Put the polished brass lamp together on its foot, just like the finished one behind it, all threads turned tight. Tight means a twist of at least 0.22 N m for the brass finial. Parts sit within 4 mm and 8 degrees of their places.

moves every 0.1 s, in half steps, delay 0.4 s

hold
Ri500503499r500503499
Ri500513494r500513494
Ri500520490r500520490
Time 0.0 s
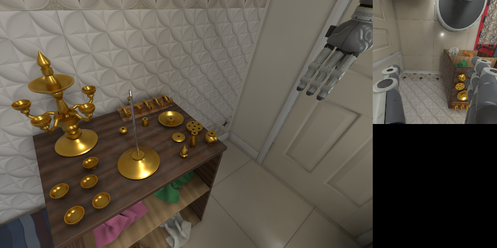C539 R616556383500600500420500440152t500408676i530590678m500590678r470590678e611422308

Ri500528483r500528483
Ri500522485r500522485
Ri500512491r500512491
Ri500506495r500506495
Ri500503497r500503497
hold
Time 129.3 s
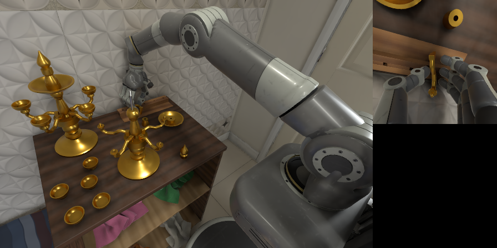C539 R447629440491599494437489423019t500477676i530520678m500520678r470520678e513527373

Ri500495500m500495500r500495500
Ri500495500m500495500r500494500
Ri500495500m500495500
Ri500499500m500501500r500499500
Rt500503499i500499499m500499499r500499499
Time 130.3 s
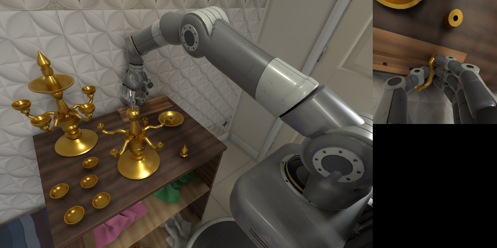C539 R447629440490599494437489423010t500477675i530508678m500510678r470507678e513527373

hold
Ri500498500r500499500
Rt500502500
Rt500503499m500499500r500498499
hold
R500500500500502500500i500498499m500499500
R499500497500512500500
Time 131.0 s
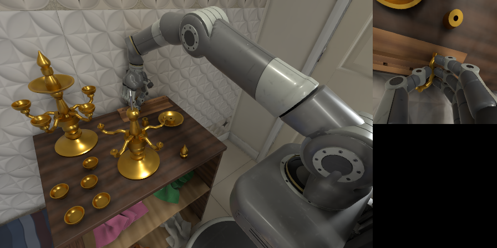C539 R447629440490599494437489423003t500480675i530507677m500507677r470506678e513527373

R497498496500520500500
R497498496500526500500
R497500496500528500500
R499502493500522500500r500499500
R503502490500516500500
R510502487500510500500
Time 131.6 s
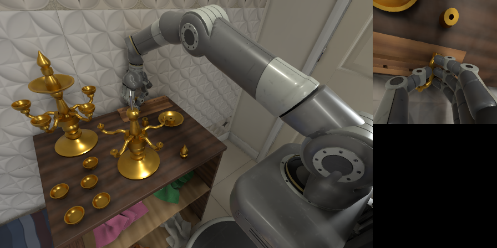C539 R446628440490599495431489428001t500482675i530505677m500506677r470505677e513526373

R511502484
R509502489
R502500497t500497500i500505500m500505500r500505500
Rt500495500i500508500m500507500r500508500
Rt500494500m500507500r500508500
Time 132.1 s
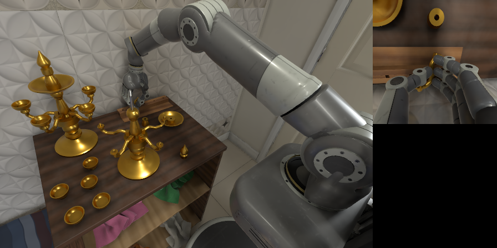C539 R447629438489599497419489442000t500482674i530505677m500506677r470504677e512522370

Rt500497501i500509501m500508501r500510501
Rt500500501i500507501m500506501r500508501
R499502502496498500500t500502501
R500504504488498500500t500502501
R500506504486498501500m500501500
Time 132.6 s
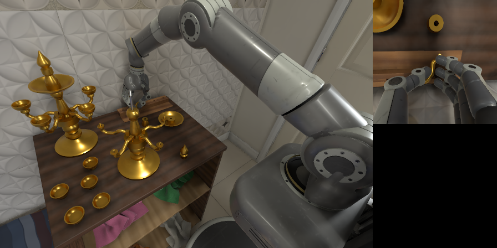C539 R448629436489599497419489442009t500479674i530511677m500512677r470510677e513520369

R500504504487496502500m500501500
hold
R500502500
hold
hold
